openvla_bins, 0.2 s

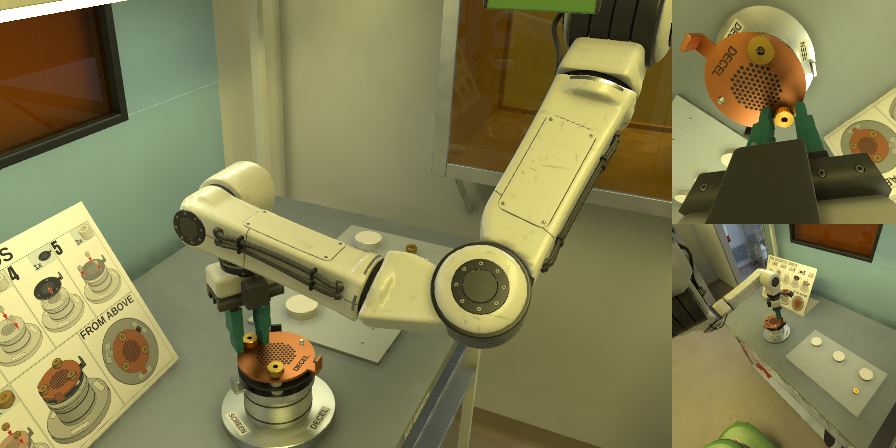R -124 162 923, 0 89 46, -87 22 -43, 28. Base. Camera 688, 0 -89 -45

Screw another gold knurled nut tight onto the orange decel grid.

128 127 128 127 120 125 48 128 128 128
